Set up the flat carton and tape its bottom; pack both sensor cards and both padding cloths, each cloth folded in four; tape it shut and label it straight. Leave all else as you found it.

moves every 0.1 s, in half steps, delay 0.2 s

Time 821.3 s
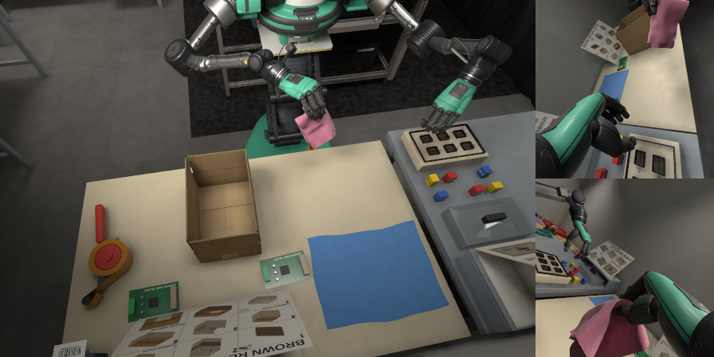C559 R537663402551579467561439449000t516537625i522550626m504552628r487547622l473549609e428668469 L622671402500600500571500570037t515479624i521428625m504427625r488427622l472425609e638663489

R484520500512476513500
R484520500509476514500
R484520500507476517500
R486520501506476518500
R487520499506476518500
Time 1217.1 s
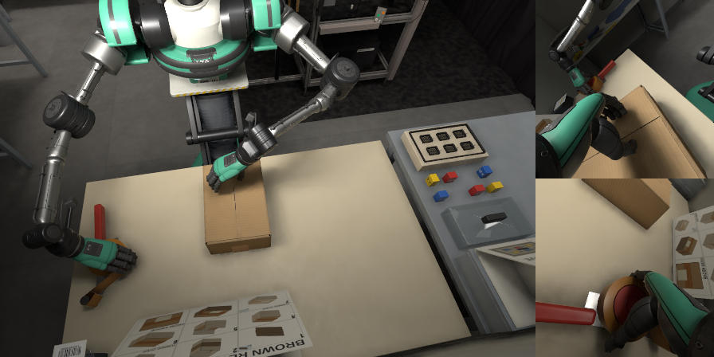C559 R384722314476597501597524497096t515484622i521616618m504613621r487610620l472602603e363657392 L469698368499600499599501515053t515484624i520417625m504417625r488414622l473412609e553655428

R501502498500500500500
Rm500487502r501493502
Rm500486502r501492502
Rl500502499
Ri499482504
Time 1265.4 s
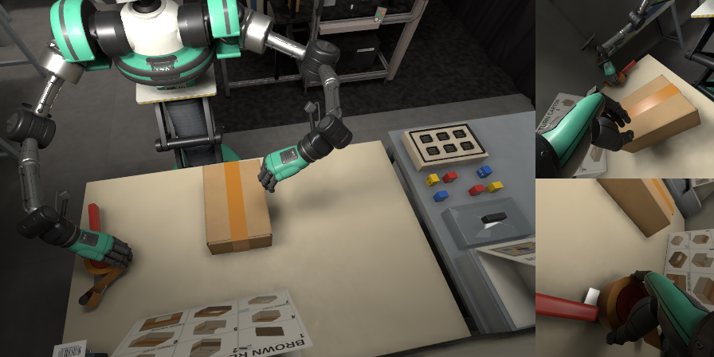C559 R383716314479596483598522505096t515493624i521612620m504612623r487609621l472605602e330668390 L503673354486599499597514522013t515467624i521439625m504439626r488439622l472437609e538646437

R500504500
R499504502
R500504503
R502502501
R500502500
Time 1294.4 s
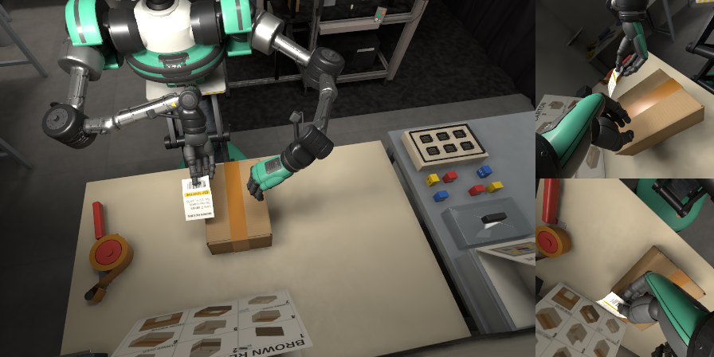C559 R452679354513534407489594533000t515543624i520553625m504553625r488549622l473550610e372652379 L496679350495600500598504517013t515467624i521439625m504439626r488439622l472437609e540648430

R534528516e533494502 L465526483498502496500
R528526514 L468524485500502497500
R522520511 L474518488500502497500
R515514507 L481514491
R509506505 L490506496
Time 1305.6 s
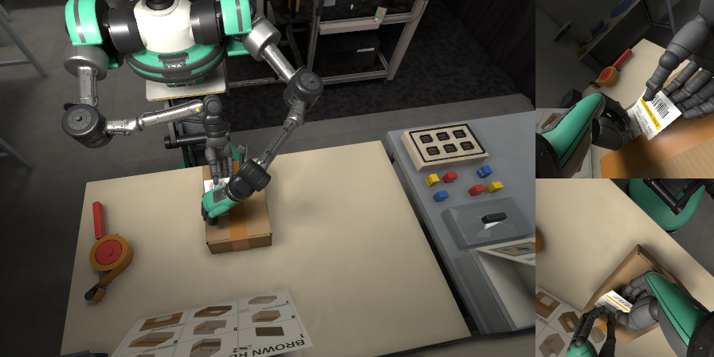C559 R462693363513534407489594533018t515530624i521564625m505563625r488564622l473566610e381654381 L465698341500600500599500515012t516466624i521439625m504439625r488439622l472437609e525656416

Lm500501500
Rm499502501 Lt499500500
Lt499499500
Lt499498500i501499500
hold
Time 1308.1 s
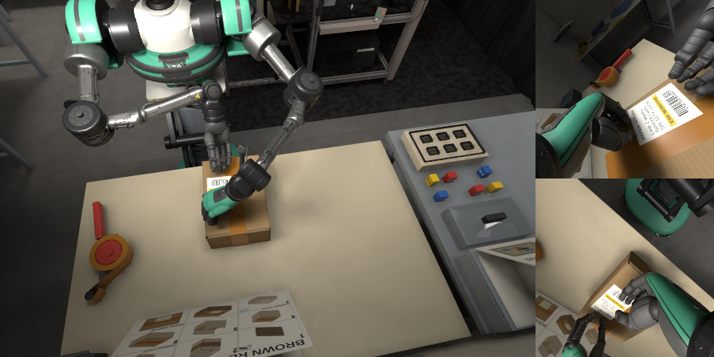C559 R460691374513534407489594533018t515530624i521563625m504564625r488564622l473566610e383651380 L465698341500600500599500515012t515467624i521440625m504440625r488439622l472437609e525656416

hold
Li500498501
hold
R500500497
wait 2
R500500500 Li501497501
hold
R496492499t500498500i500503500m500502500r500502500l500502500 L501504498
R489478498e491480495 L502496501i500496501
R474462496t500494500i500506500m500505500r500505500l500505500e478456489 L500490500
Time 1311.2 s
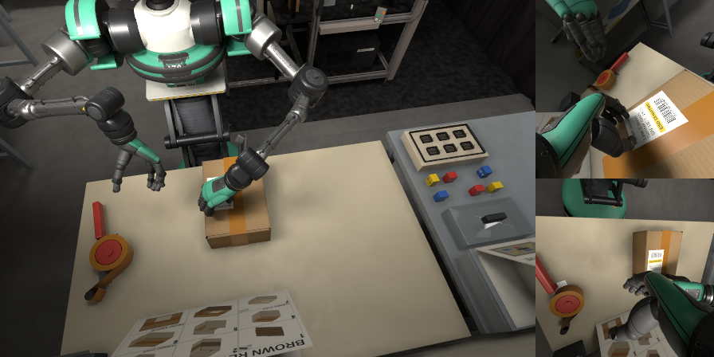C559 R414669344476569431559566547081t515499625i521595625m504595626r488596622l473596607e337638386 L464695347501600500599499514035t515478624i521428625m504428625r488428622l473426609e529655419

R470496477512522486500t500492498i500508498m500508499r500508499l499506496 L502502501
R477496480510520488500t500497499i500505499m500504500r500504500l500503498e484496510
R485498487508514491500t500490496i500509496m500509497r500509497l500507495
R491498492504508495500t500487494i500511494m500512494r500510495l500511493
Rt503484491i500512492m500514491r500512492l500511492 L499500502
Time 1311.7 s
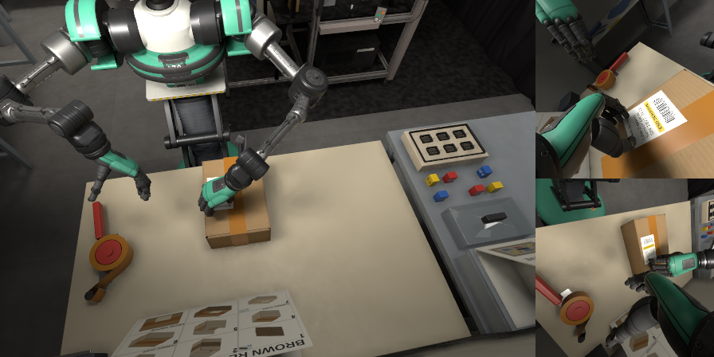C559 R406668338474579445576552539096t515489623i521605624m504605625r487606622l472603602e332639389 L465696347501600500599499514036t515479624i521428625m504428625r488427622l473425609e529656419

Rt500484489i500516488m500517487r500512491l499511490
Rt499488490i500515489m500511491r500514489l498511488
Rt499493493i500511491m500510492r500511491l498509490
Rt500496495r500507494
Ri500502498m500503498
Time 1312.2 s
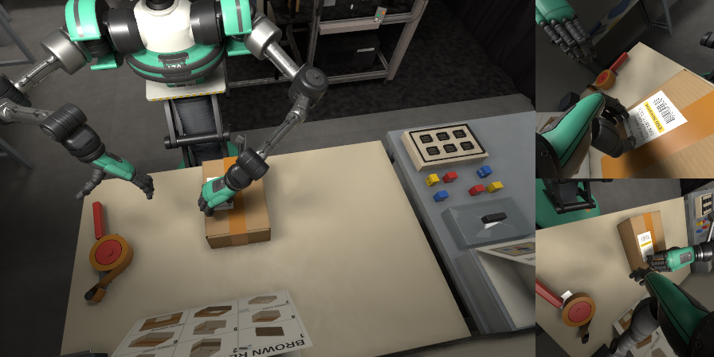C559 R405668337473581448579550537096t515468611i521624611m504626612r487623610l471619590e331639389 L464696347501600500599499514036t515479624i521428625m504428625r488427622l473425609e529656419

L500500500
L500502500500500503500
L500504500500500506500
L500506500499500507500
L500506503
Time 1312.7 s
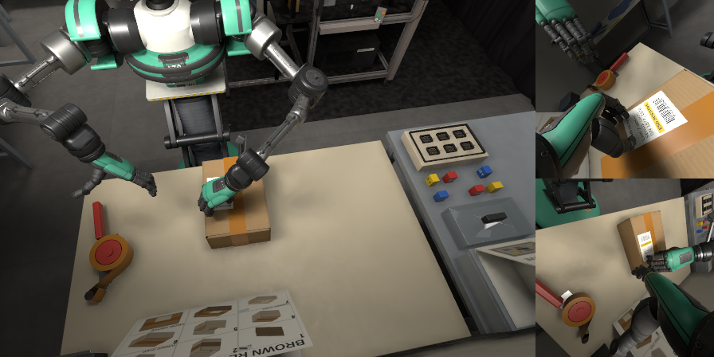C559 R405668337473581448578550537096t515464606i521630607m504631608r487630604l469625584e331638389 L464696347500600500599500514036t515479624i521428625m504428625r488427622l473425609e529656419

L500508503500500503500
L500506500500500503500
L500506500
L500506500
L500508500
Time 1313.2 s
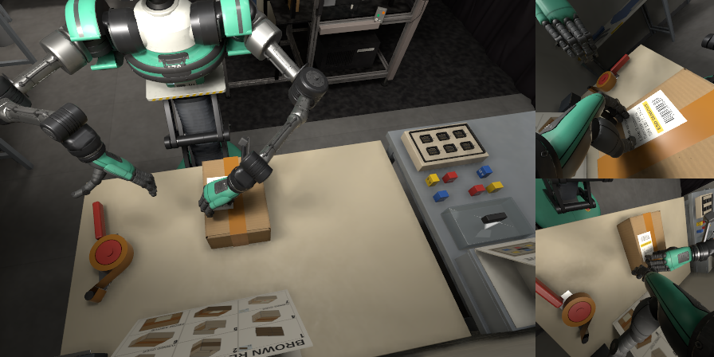C559 R405668337473581448578550537096t515464606i521630607m504631608r487630604l469625584e331639389 L464698347496600500599504514036t515479624i521428625m504428625r488427622l473425609e529658421

L500512500
L500514500
L500516500
L500500500
Lt499500501
hold
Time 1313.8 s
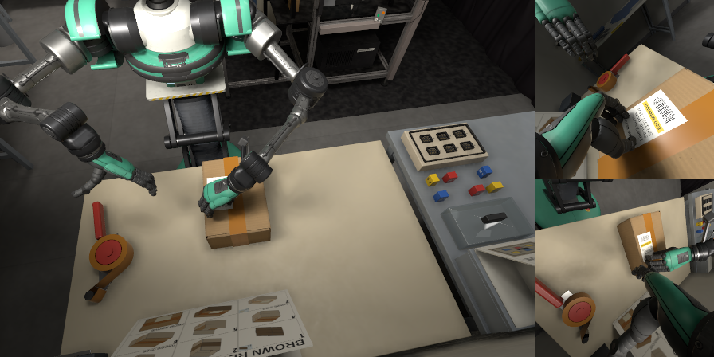C559 R405668337473581447578550537096t515464606i521630607m504631608r487630604l469625584e331638389 L464698347496600499599504514036t515479624i521428625m504428625r488427622l473425609e529658420

hold
hold
hold
L499504502500500497500
L500506503500498494500
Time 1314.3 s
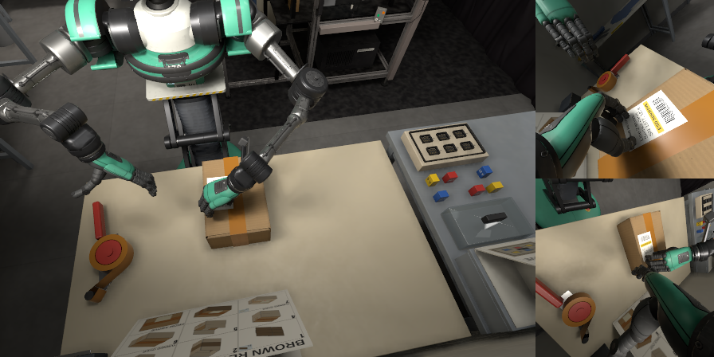C559 R405668337473581448578550537096t515464606i521630607m504631608r487630604l469625584e331639389 L464698347496600500599504514036t515479625i521428625m504428625r488427622l473425609e529658420

L500506503500498494500
L502508501t501501500
L500510500
L500512500
Lt502501500i499499500
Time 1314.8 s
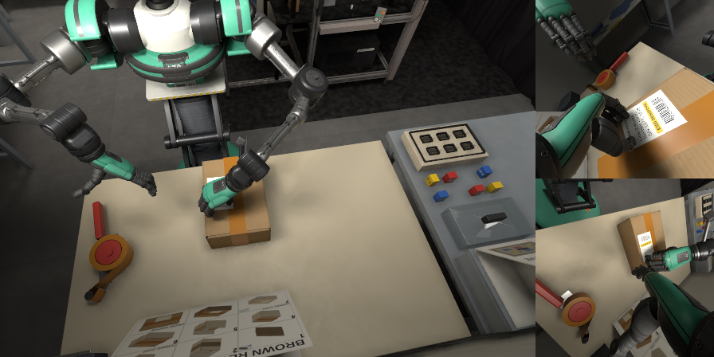C559 R405668337473581448578550537096t515464606i521630607m504631608r487630604l469625584e331638389 L464698347499600499599501515036t514478625i521428625m504428625r488427622l473425609e529657420

L502510501
L502498501
L502488504t503500500
L496486526
L492490549t500499500
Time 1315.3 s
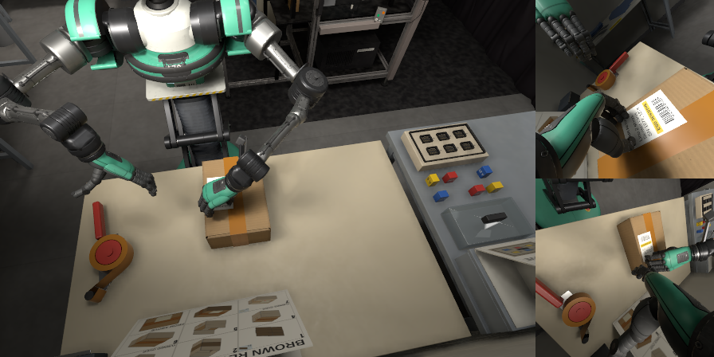C559 R405668337473581448578550537096t515464606i521630607m504631608r487630604l469625584e331639389 L464698348500600500599501515037t515479624i521428625m504428625r488427622l473425609e529657420

L493504542t499500500
L498510517
L499514502
L500512497
L500508500
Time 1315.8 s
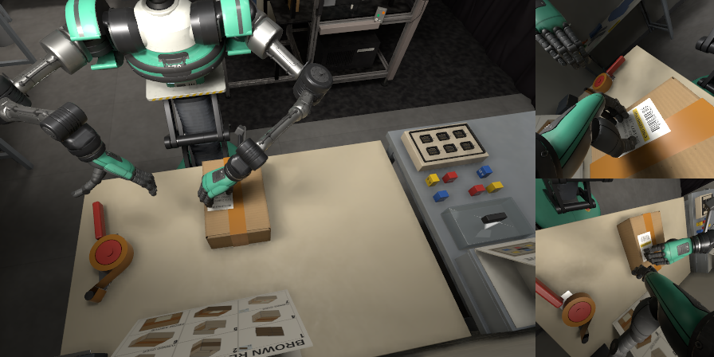C559 R405668337473581447578550537096t515464606i521630607m504631608r487630604l469625584e331638389 L463697355499600499599501515036t516479624i520427625m504428625r488427622l473425609e533658425

L500512500i501500500
Lt499499500
L500510500
L502498501
L500488506t498499500i500499501
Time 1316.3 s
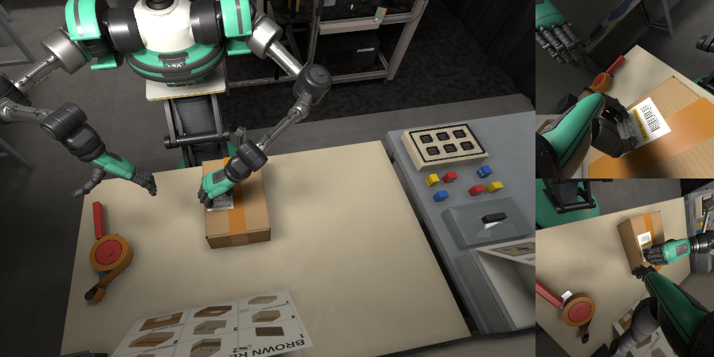C559 R405668337473581447578550537096t515464606i521630607m504631608r487630604l469625584e331638389 L463698354499600499599501515037t516480624i521428625m504428625r488427622l473425609e533658425

L496486526
L493492547t499500500
L494502540t501500500
L497510519i500501499e508496509
L499512502
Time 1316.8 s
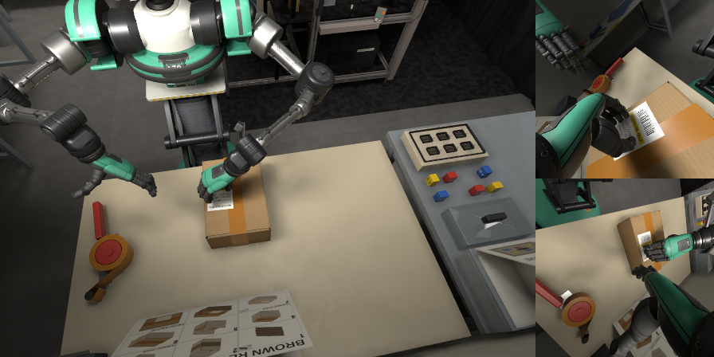C559 R405668337473581448578550537096t515464606i521630607m504631608r487630604l469625584e331639389 L462696359500600499599500515037t514479624i521427626m504428625r488427622l473425609e535658427

L500512497
L498510499
L500510500
Lt499500500i500499501
hold
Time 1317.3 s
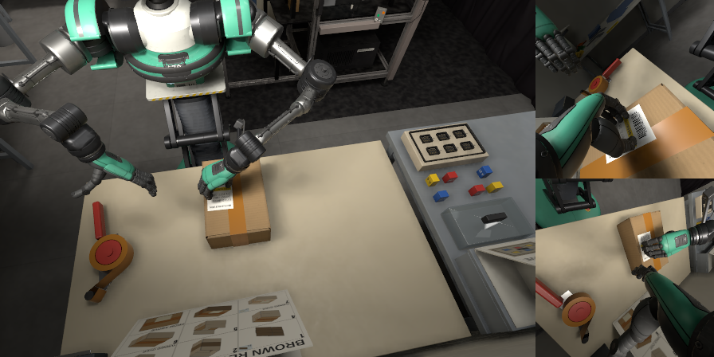C559 R405668337473581448578550537096t515464606i521630607m504631608r487630604l469625584e331638389 L462698361500600499599501515036t516479624i521428625m504428625r488427622l473425609e536657429

L500498500
L500488506t499499500
L495486527i500498500
L492492549i500499500
L494504540i500500499
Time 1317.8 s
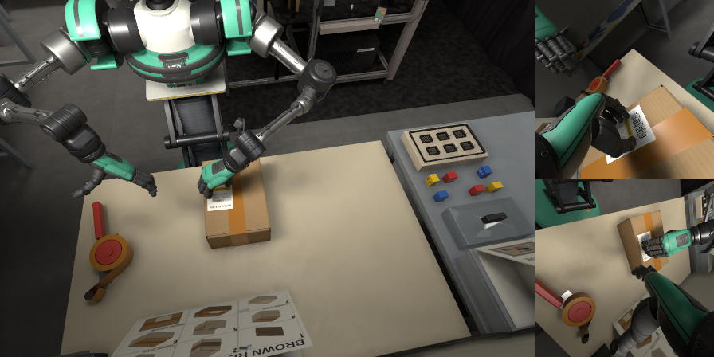C559 R405669337473581448578550537096t515464606i521630607m504631608r487630604l469625584e331639389 L462697362499600500599501515037t515479624i521428626m504428625r488427622l473425609e537657429

L498510517i500501500
L499512502
L500512497
L500508500
L502510501
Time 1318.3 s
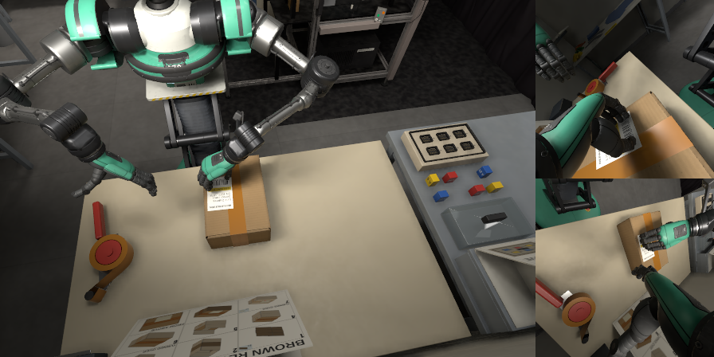C559 R405668337473581448578550537096t515464606i521630607m504631608r487630604l469625584e331638389 L461698369499600499599501515036t515479624i521428625m504428625r488427622l473425609e539657433

Li499499500
L501512498t501500500
hold
Lt501501500i500498500
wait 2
L503498500t501500501
L503486500t501499501i500501501m500502501r500503500l500502500
L504482498t500493500i500507500m500508500r500509500l500508500
L508486497t500488500i500512500m500512500r500511500l500512500
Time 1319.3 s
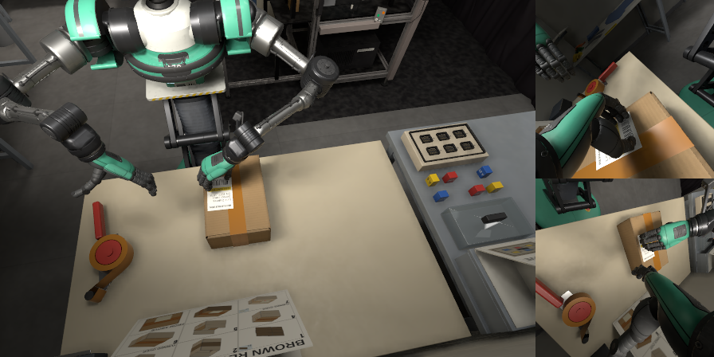C559 R405668337473581448578550537096t515464606i521630607m504631608r487630604l469625584e331638389 L461698369500600500599501515037t515479624i521428625m504428625r488427622l473425609e539657433

L511494496t500491498i500504499m500503499r500505500l500506500
L510498495t502477493i500511497m500505498r500504500l500505500
L510500495t500498500i500503500m500503500
L508504497t500497499i500503499m500503499
L506508500t501488495i499508497m500506498
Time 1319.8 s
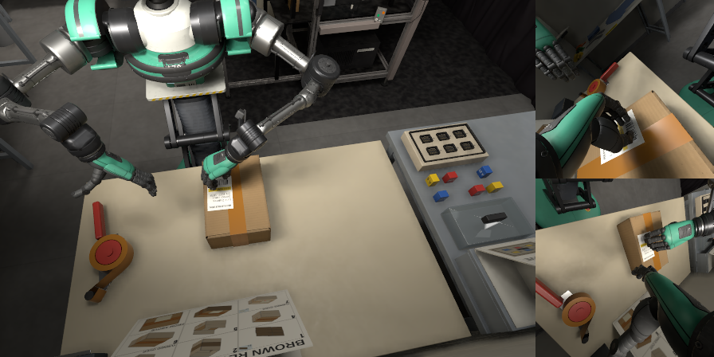C559 R405668337473581448578550537096t515464606i521630607m504631608r487630604l469625584e331638389 L463696368500600499599501515013t516465623i521437624m504436625r488437622l473435609e540656433

L503510500t500502501i500499500m501500500
L500510500t501492498i500504500m500503500
L500510500t499511504i501495502m500498502
L500508500t500503502i500498501m500499501
L500506500t499510503i500497501m500498501
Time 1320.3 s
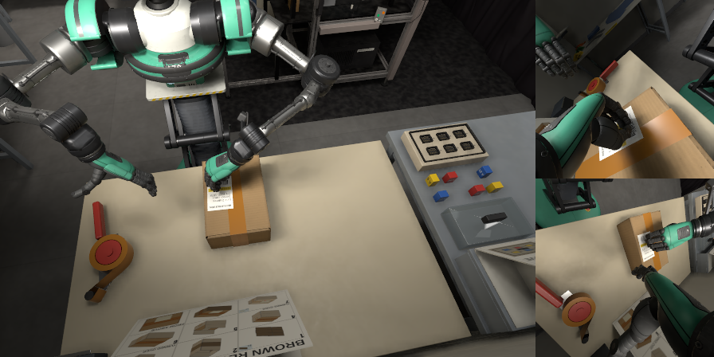C559 R405668337473581448578550537096t515464606i521630607m504631608r487630604l469625584e331638389 L464697367499600500599501515002t516458622i521442624m504441624r488439622l473437609e540657433

L500506500i500498501
L500510500t499506501
Lt499507502m500498501
L502508501t499507502i500497502
L502496501t499508502i500496502
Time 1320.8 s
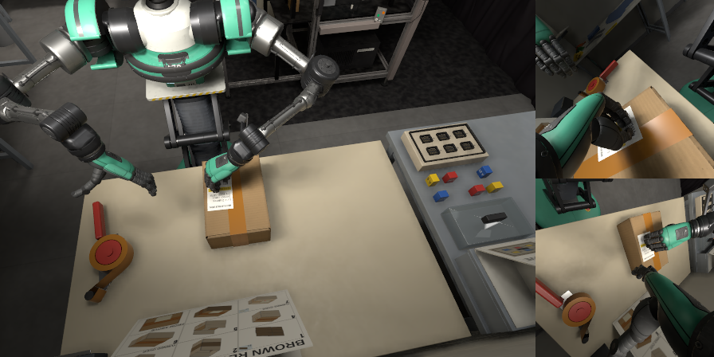C559 R405668337473581447578550537096t515464606i521630607m504631608r487630604l469625584e331638389 L464698367499600499599501515007t516463623i521442624m504441625r488439622l473437609e539657434

L504486495t499508502m500498501
L508486467i500496501
L509492441t500498500i500500499m500501500e477494462
L505504454t501497499i500502499
L501510480t501497499
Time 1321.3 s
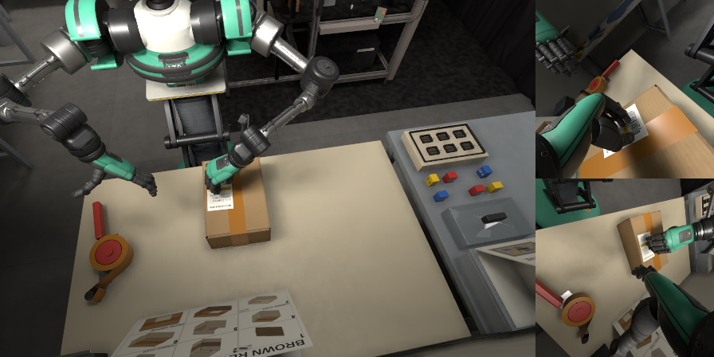C559 R405668337473581448578550537096t515464606i521630607m504631608r487630604l469625584e331638389 L465696363499600500599501515018t514471625i521438626m504439626r488439622l473437609e539657432

L500512500
L500510503t500499500
L502510501
L500512500
Lm500499499
